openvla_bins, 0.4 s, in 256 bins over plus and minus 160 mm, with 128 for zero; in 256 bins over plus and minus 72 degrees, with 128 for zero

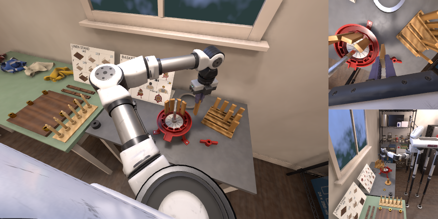R 175 -47 619, 0 63 77, 95 -23 19, 11. Base. Camera 693, 0 -64 -77

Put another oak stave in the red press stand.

94 140 128 129 134 134 0 128 128 128
